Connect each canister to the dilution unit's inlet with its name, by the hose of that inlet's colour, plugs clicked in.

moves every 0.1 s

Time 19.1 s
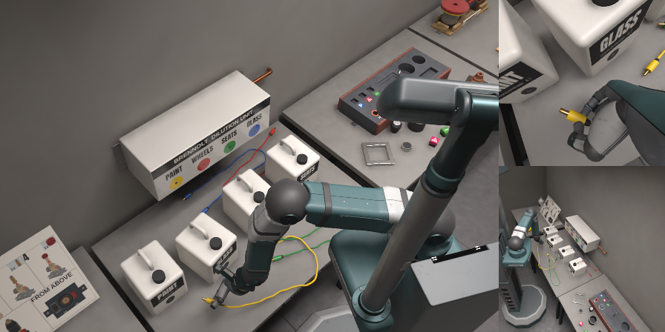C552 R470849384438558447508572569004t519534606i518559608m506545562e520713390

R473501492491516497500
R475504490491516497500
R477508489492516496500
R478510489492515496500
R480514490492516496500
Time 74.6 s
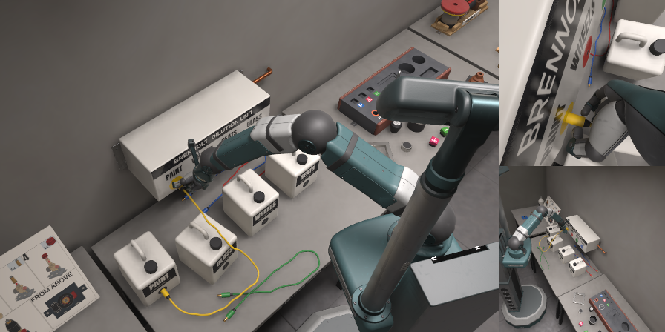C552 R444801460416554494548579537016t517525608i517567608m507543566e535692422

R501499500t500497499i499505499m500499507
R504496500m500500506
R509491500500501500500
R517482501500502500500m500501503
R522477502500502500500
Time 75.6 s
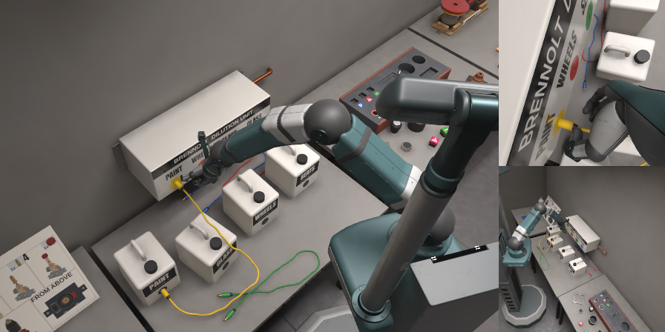C552 R453793461416554495549579536018t517524606i517570608m507544574e541683421

R525493504505493500500t498489503i498510503
R526499505507489500500
R523509505509487499500i499505502
R521514506510486499500
R522514507510486498500
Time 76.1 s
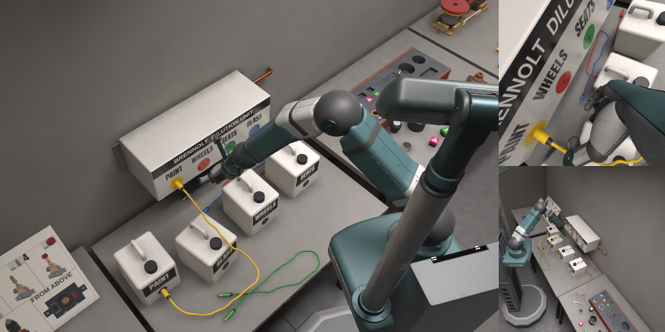C552 R466796463419556486539571558034t515513609i515580610m507544574e546678423

R524512506510486498500
R525510506511486498500
R525510506511486498500
R525510506511487497500
R524510506511487497500
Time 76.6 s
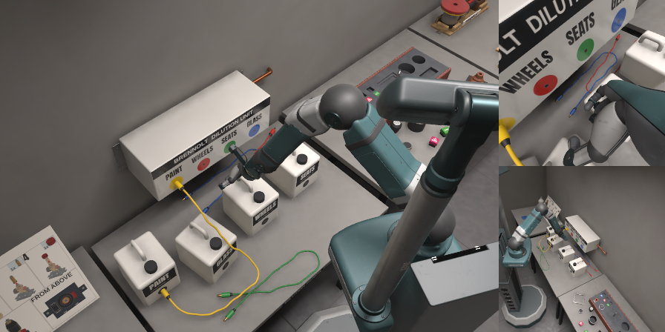C552 R480802466427564477524555580034t515513609i515580610m507544574e549678428

R524510506512487497500
R523511505512487496500
R523512505511487496500
R522512505511488496500
R522513505512488496500
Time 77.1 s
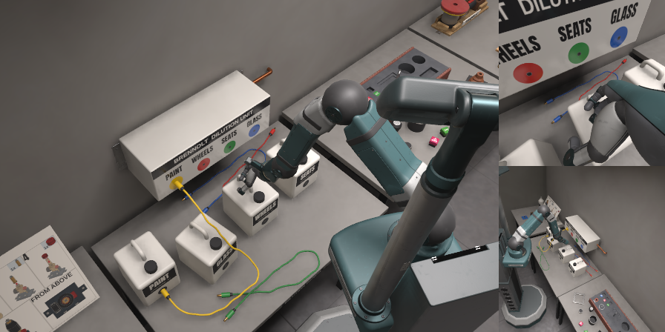C552 R492809468437574476505535594034t515513609i515580610m507544574e551679433

R522513505512488495500
R522512505512488495500
R523510504512488494500
R524509504512489494500
R524509504512489494500
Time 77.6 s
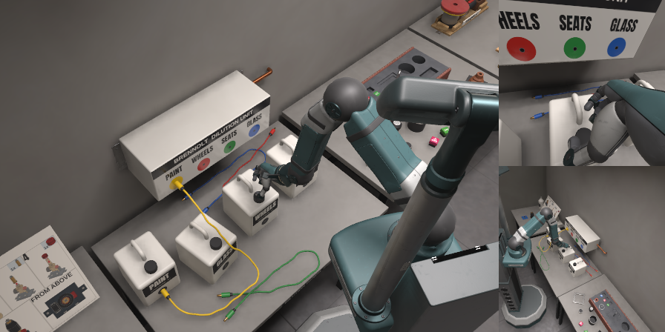C552 R505815471451585482486513598034t515513609i515580610m507544574e553682438

R521511504512489494500
R514516503510490495500
R508520501507492496500
R503514500504496497500
hold
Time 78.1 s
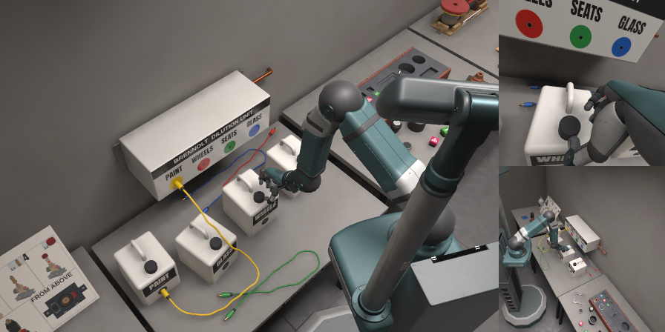C552 R511823472460591488473501596034t515513609i515580610m507544574e552689443

R501500500500500500500
hold
R499501500
R496509499500499500500
R493516497500498500500
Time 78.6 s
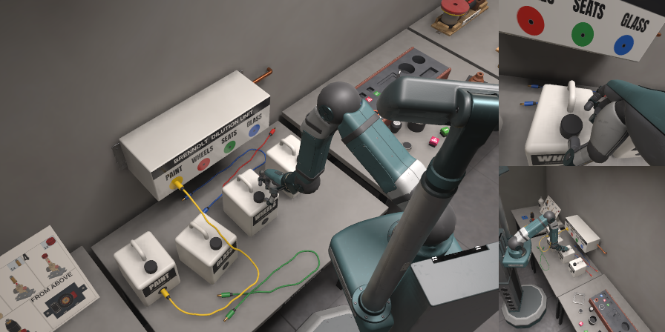C552 R510826472460591488472501596034t515513609i515580610m507544574e551691444

R492518497500498500500
R493515498
R497509499
R499502500
R500501499
hold
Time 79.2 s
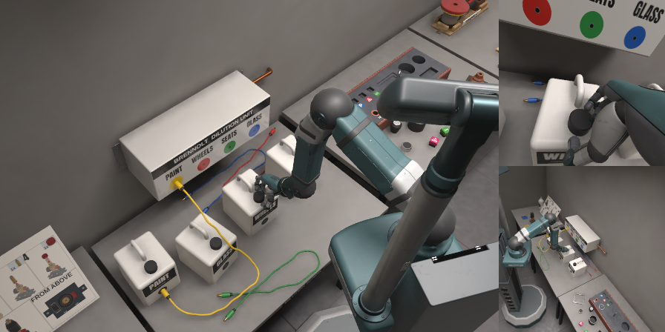C552 R508830471460591487471501596034t515513609i515580610m507544573e548696445

Rt501505497i501495497
R500501499500500500500
Rt501505498i501496498
Rt501505499i501495499
Ri501495500
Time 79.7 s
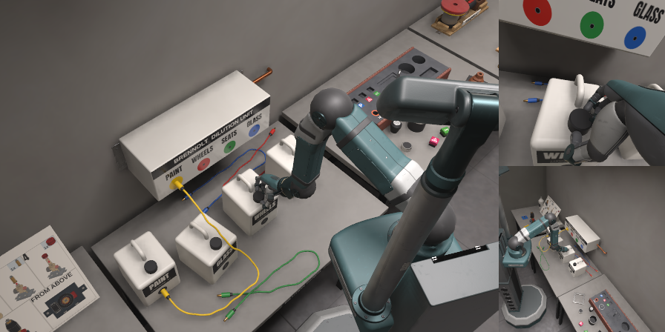C552 R508830471460591487470501596024t516520606i517574607m507544573e547696445

Rt501503500i501495500
Rt500502500i499501500
hold
Ri501495498
Rt501509497i503485495m500500498
Rt502518493i504478490m500500497
Rt502520492i504478489m500500497
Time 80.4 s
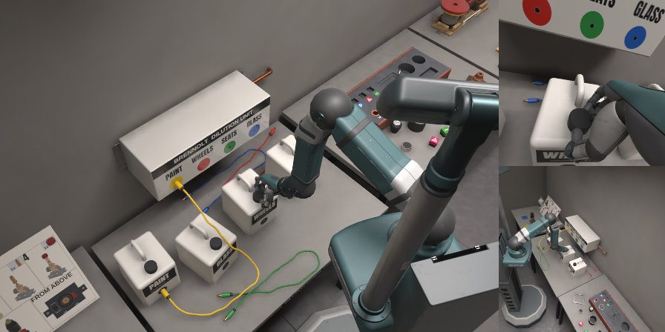C552 R507830471460591487471501596020t517523606i517572607m507544571e547696445

Rt502521492i504477489m500500497
Rm500500497
Rm500500497
Rm500500497
hold
Rt501521491m500500497
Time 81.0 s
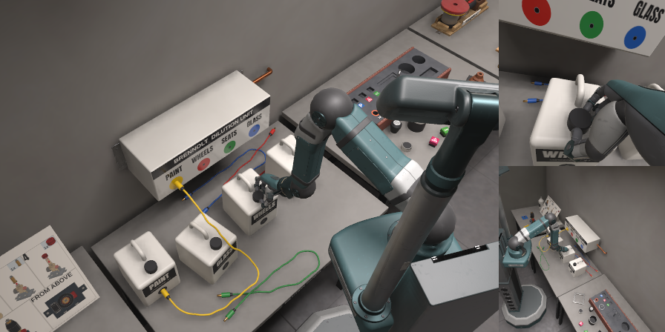C552 R507830471460591487471501596019t518524606i517572608m507544566e547696445

R502499497
R503497495
R505497493i504476488m500501498
R507497492
R509497490
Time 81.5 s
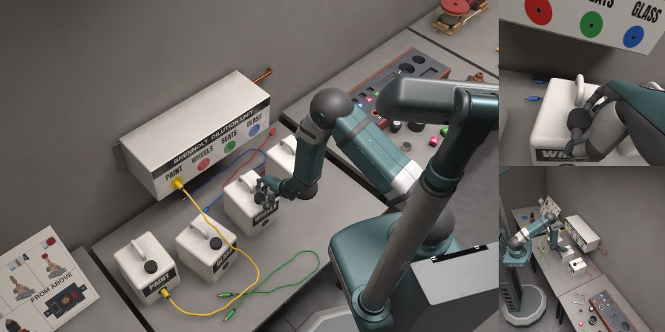C552 R509830469460591487471501596019t518524607i518572608m507545563e548696444

R509498490
R507498493
hold
hold
hold
R506498495
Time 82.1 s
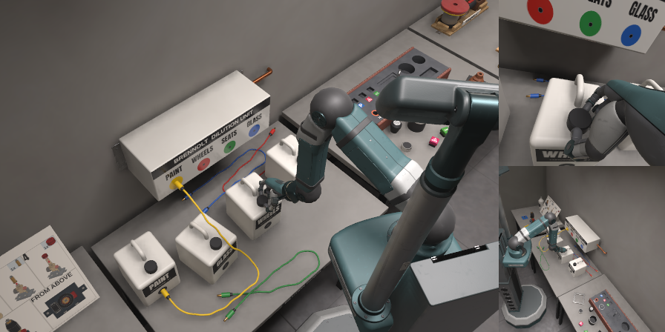C552 R511830467460591487470501596019t518524607i518572608m507545563e548696444

R511498491
R516498486
R519498483
R519498483
R517498484
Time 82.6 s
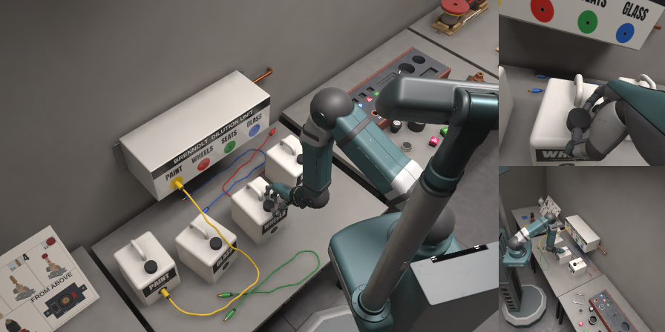C552 R517830461460591487470501596019t517525607i518573609m507545563e548696444

R515500487
R512501489
R509501492
hold
hold
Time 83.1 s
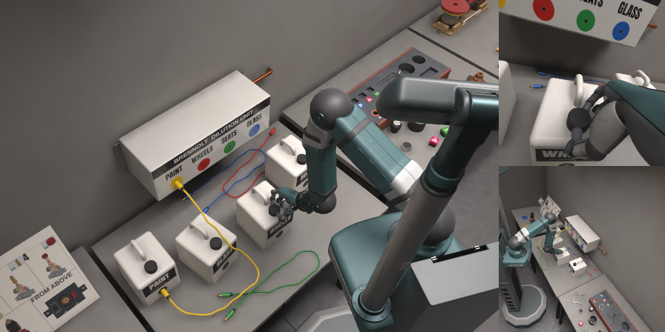C552 R521830458460591487470501595019t517525607i518572609m507545563e547696444

hold
R500500500500500500500
hold
hold
hold
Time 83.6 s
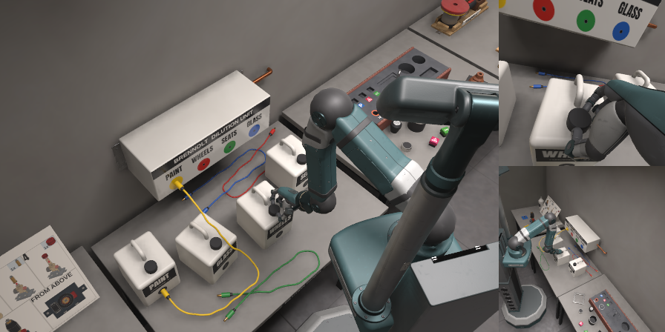C552 R521830458460591487470501595019t517524607i518572609m507545563e547696444

R500500500
hold
hold
hold
R500500500
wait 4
R501500499t501512496i501485494
R503501497t500501500i500498500
R504501497t500498500i500502500
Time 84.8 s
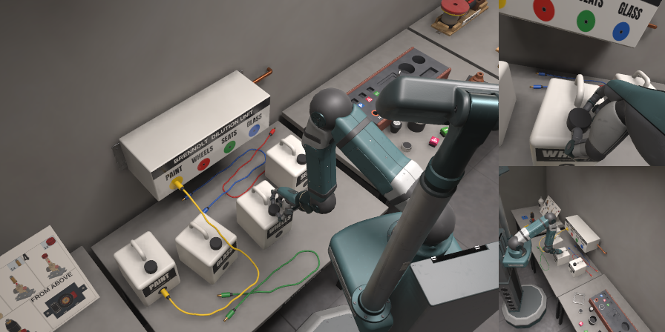C552 R521830458460591487470500595020t517525607i517573609m507545563e547696444

R504501497t499495501i500504500
Rt498490502i499507501m500499502
Ri498505500m500499506
hold
Rt500498500i499500500m500500506
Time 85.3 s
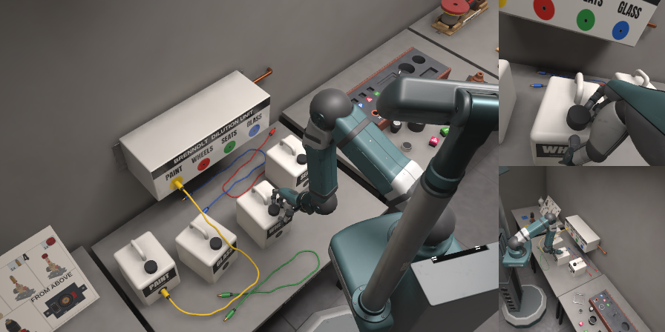C552 R522830457460591487470501595033t516515609i516581609m507544568e547696444

Ri500499500m500500506
hold
hold
Rm500500501
R501498500
R503494501
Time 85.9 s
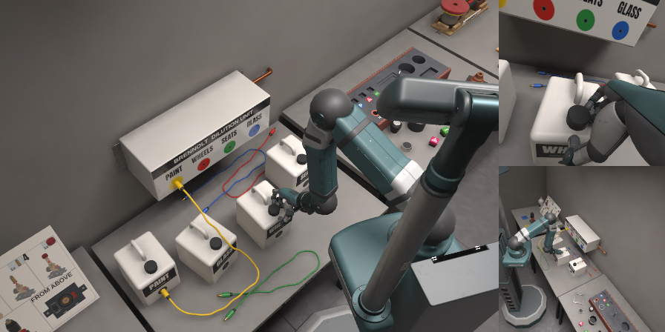C552 R522830457460591487470501596032t516514609i516580609m507544574e547696444

R505489502500501500500
R508483502500502500500
R508484502500502500500
R504491502
hold
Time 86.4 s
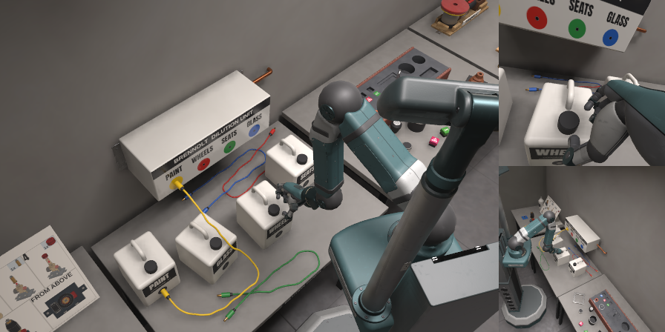C552 R525824458459591488473500596032t516514609i516580609m507544574e551689443

hold
hold
R499489496499499499500t501510498i501490499
R495478492497498498500t500506499i501494499
R483479484496494496500t500502498i500497498
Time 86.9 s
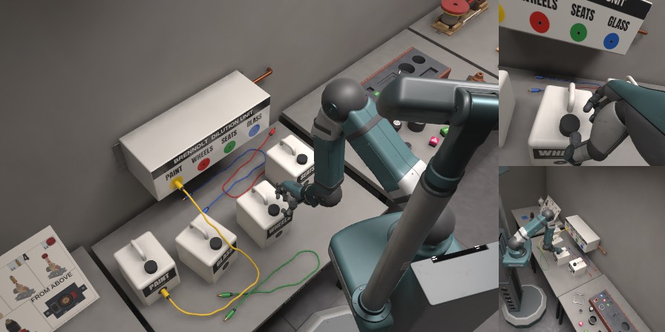C552 R524819456461591486471503596023t516520608i516573609m507544574e553684440

R471485476495490495500t500502499i500496499
R464486473494489494500
R463484472494490494500
R466484472494490494500t501502500i500499500
R470486474495491494500t501506498i501494498m500500499
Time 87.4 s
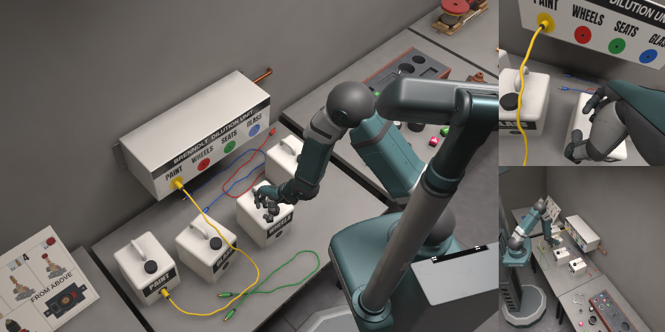C552 R507811442475592471455516588019t516523607i517570608m507544574e552673424

R481491484t501513496i502487495m500500497
Rt500501500i500498500m500500501
R499499498t500496501i499506502
hold
R499500499t500497501
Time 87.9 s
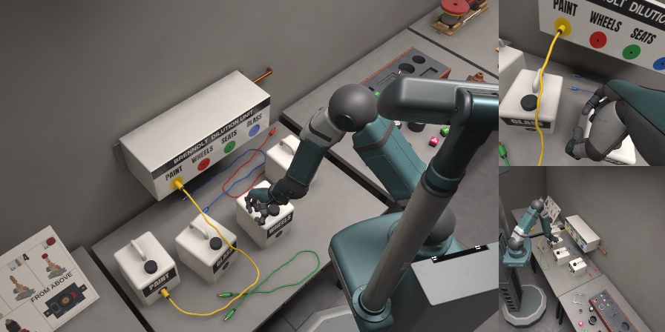C552 R503808438479592467452520586016t517525606i517568607m507544574e552671420

hold
B504500501
B516500504
B532500508
B545500512
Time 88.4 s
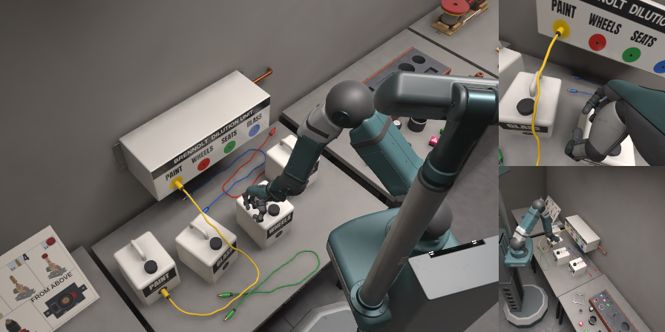C552 R500808443479592467451519585017t517525606i517570608m507544574e550671426

B549501513
B545501513
B534500508
B517500503
hold
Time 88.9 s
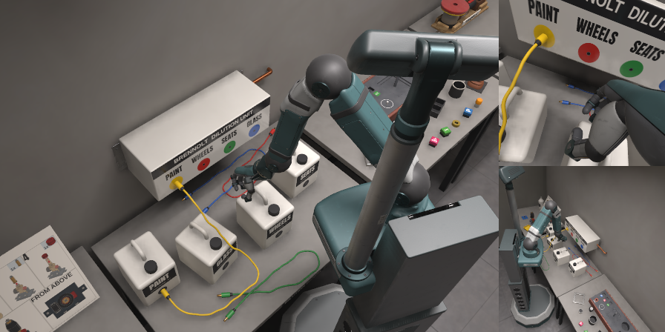C552 R492809460481592466448520583017t517525606i517570608m507544574e543671443

hold
hold
hold
hold
hold
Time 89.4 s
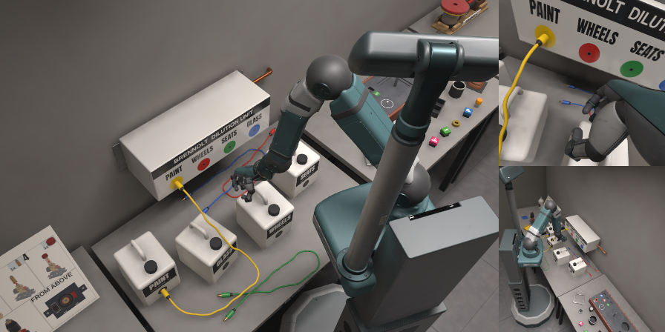C552 R492809459481592466448520583017t517525606i517570608m507544574e543671443

R493511505
R485523512500501500500
R480531516
R478534517500501500500
R477536518
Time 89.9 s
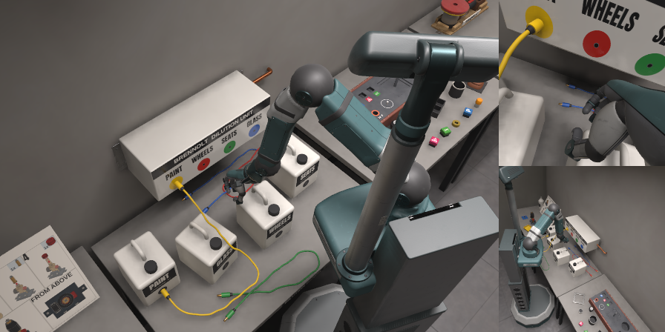C552 R484821464481592466449520584017t517525606i517570608m507544574e534683449

R477536520501501501500
R477536520
R477536519500501500500
R478536519500501500500
R477536519
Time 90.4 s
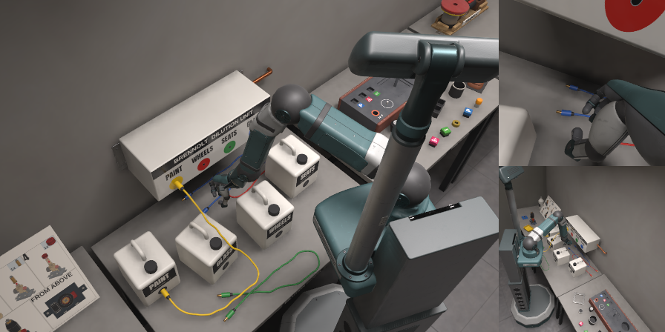C552 R471841474480592467450520585017t517525606i517570608m507544574e524705455

R477535520500501501500
R478534520500502501500
R483532515
R489529508501500501500
R495518503
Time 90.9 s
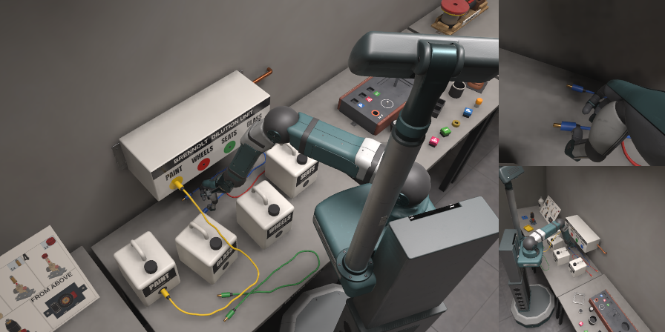C552 R460859482480592467451520585017t517525606i517570608m507544574e521727458

hold
hold
hold
R499500500503496500500t500504500i500496500
R499502500505492499500t500505499i501495499m500500499
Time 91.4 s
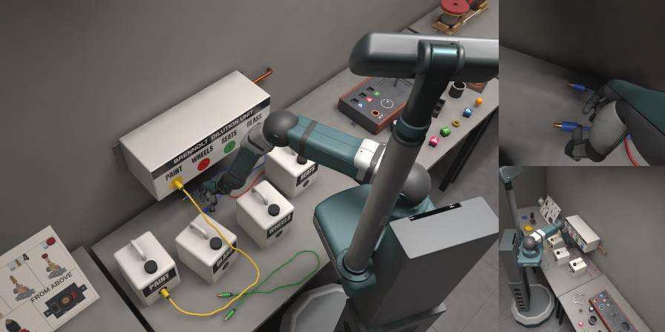C552 R460861482480593469449517584016t517525606i517569608m507544574e521728458

R499507499507489499500t500503500i500497500m499500500
R498512498507488499500t501505498i501495498m500500499
R498518497505491499500t500500501i500500501m500500501
R498519497503495499500t500502499i501495499m500500499
R500513498501498500500t500498501i500502501m500500501
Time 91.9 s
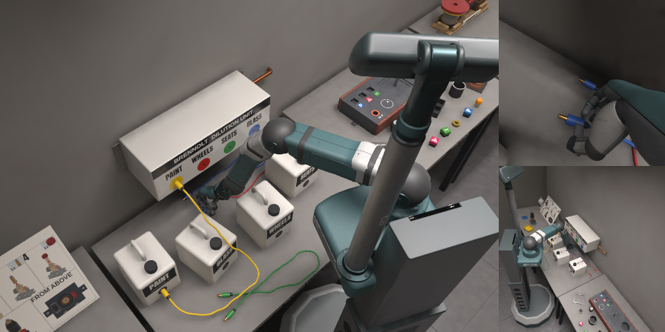C552 R459868482487596475436511576009t517530606i518564607m506544574e520736457

R500504499
Ri499503501
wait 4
R500500499
hold
hold
hold
R502500500
R502501501t500505500i501495500
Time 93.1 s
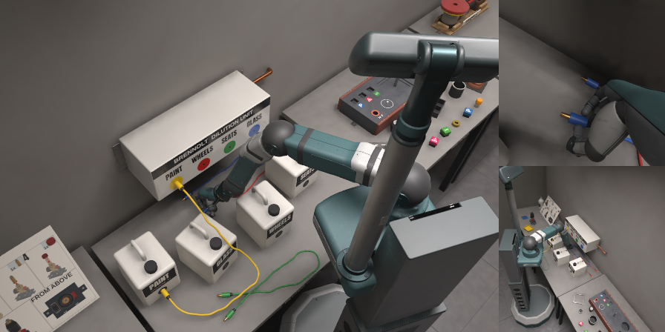C552 R459869481486596476436510576011t518529606i517566608m506544575e520737457

R502501501
Ri501495500
Rt500501500
Rt500505497i501492496m500500498
Rt502514492i503485491m500500497
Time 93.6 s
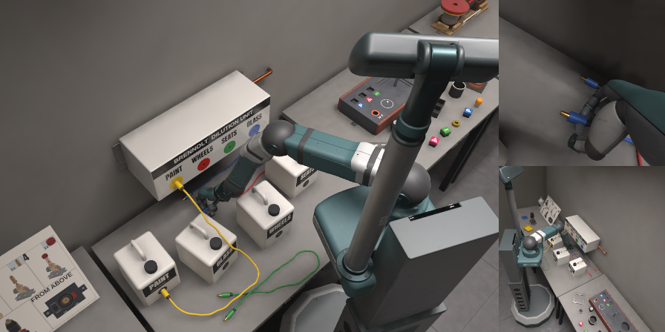C552 R459870482486596476436510576004t518533606i518560608m506544574e520737457

Rt503520487i504480486m500500497
Ri502482488m500500497
Rt502522487i500480488m500500497
Rm500500497
Ri504480487m500500497
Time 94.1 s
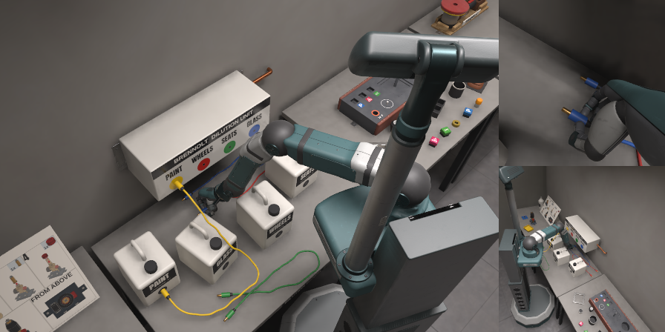C552 R459870482486596476436510576002t518535606i519559608m506544569e520737457

Rm500500497
hold
Rt503520487m500500497
hold
hold
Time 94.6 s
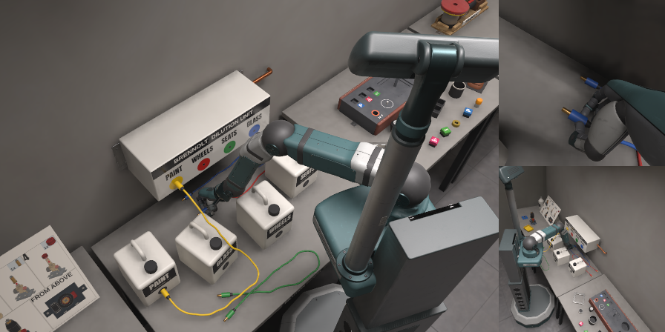C552 R459870482486596476436510576002t519535606i518559608m507544565e520737457

R504490501499502500500m500501498
R508475503498504500500
R512464506496508500500
R519463507493512499500
R523467507491515499500
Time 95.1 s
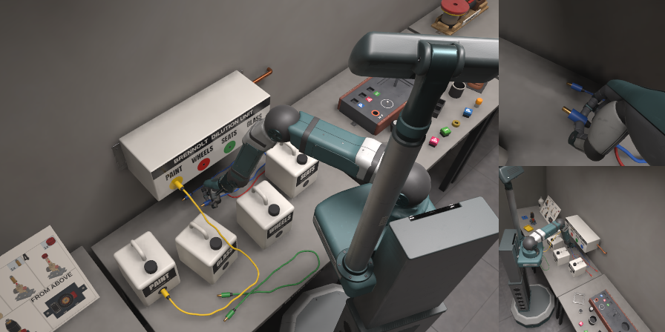C552 R465856483483594471445515582002t519535606i518559608m506545563e522722459

R524472506491516499500
R524476506491516499500
R524477506491516499500
R524478506492516499500
R524478507492516499500
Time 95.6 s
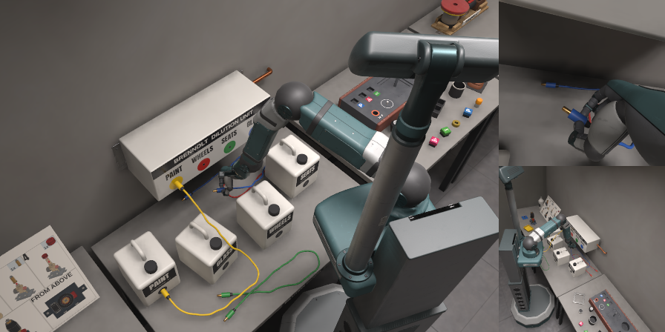C552 R477842486474589463472530591002t519535606i518559608m507545563e528706462

R524479508492516499500
R523479508493517500500
R523479509493517500500
R522479509493516499500
R522479510493516499500
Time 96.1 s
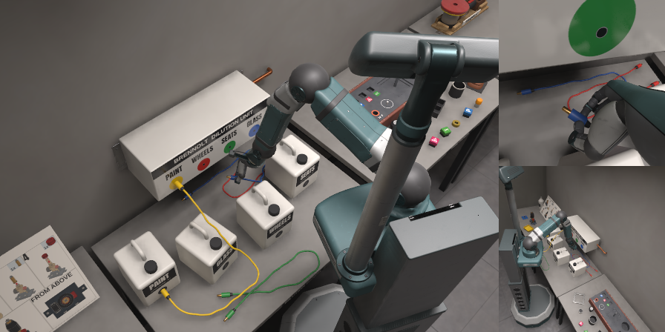C552 R489830490462584461502542591002t519535606i518559608m507545563e537693464

R522479510493517499500
R522478511493517499500
R521478511494517499500
R521479510494517499500
R522479509494517499500
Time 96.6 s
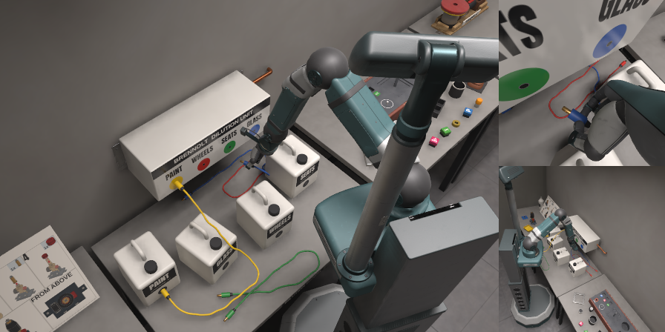C552 R500818496451580466530553579002t519535606i518559608m507545563e546682464

R524478508494517499500
R525478507494517499500
R524479507494517499500
R523479507495517499500t501520487i505479485
R517482510495515499500
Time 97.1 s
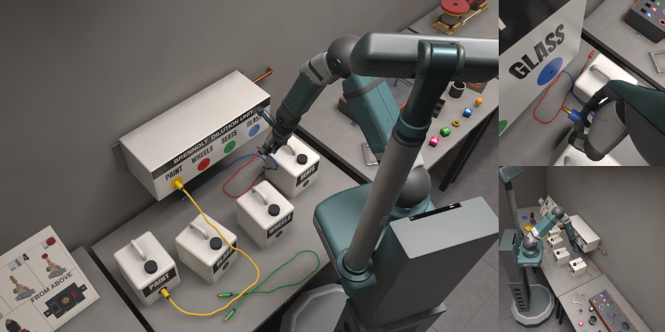C552 R513806500442577476554560559002t519535606i518559608m507545563e557671462

R508486515496511499500
R501491513498507499500
R499496507
hold
hold
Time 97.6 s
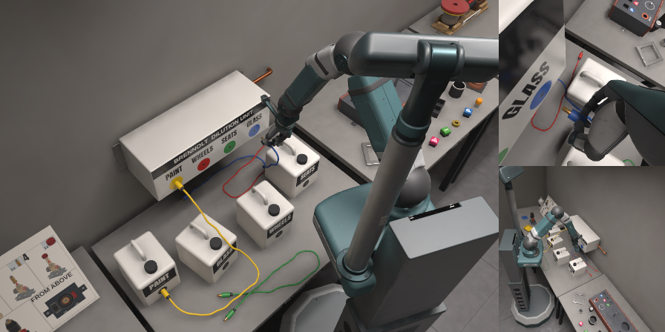C552 R514802505440577480561561550002t519535606i518559608m507545563e559670462

hold
hold
R494499507
R489499514
R488500515
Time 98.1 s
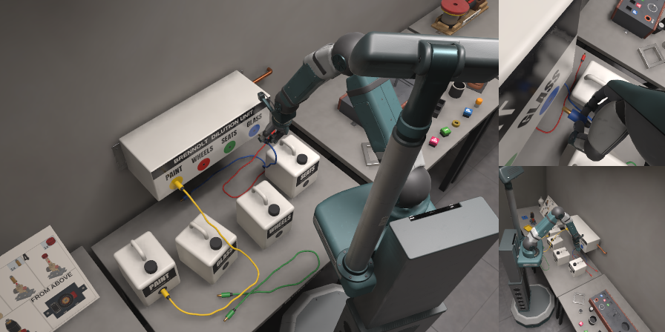C552 R511802509440577479561561551002t519535606i518559608m507545563e558671463

R490500512
R494499507
R499499502500500500500
Rt500520488
hold
